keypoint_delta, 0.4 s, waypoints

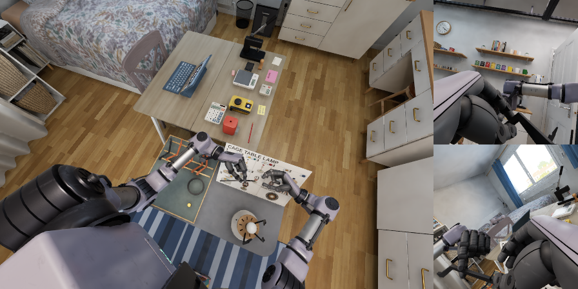R 208 706 129, -97 25 5, 0 -16 99, 15, tips 15 32 124, 22 62 125, 5 61 125, -11 40 66, -27 38 60. L 108 688 133, 43 38 -82, -80 58 -16, 0, tips 15 -38 124, 21 -57 125, 5 -45 63, -12 -43 56, -28 -40 50. Base. Head 44 67. Camera 1008, 0 92 39, 100 0 0

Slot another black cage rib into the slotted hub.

R451522507497482491495484491t500501500i500498500m500499500r500500500l500500500 L501500499501499500501499500t502488496i499513495m500500500r500500500l500500500 B500500500
